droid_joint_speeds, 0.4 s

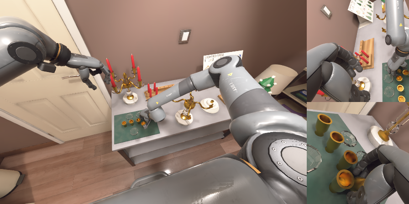R joints 81 47 -111 101 -152 34 -91, 501 -67 31, 2 1 -100, 91 42 2, 35, tips 17 21 124, 26 73 125, 6 73 125, -13 40 66. L joints 62 75 -38 125 99 -68 4, 509 102 410, 2 -1 -100, -48 88 -1, 39, tips 17 -19 124, 26 -75 125, 6 -75 125, -13 -40 67. Torso joints 718. Base. Head -16 50. Camera 124 -21 689, 62 -18 -77, -27 -96 0

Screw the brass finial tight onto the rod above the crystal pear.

[0.00, 0.00, 0.00, 0.00, 0.00, 0.00, 0.00, 0.74, 0.000, 0.016, 0.000, -0.001, -0.016, 0.000, 0.000, -0.016, 0.000, 0.000, 0.000, 0.000, 0.00, 0.00, 0.00, 0.00, 0.00, 0.00, 0.00, 0.59, 0.000, 0.000, 0.000, 0.000, 0.000, 0.000, 0.000, 0.000, 0.000, 0.000, 0.000, 0.000, 0.000, 0.000, 0.000, 0.000, 0.00, 0.00]
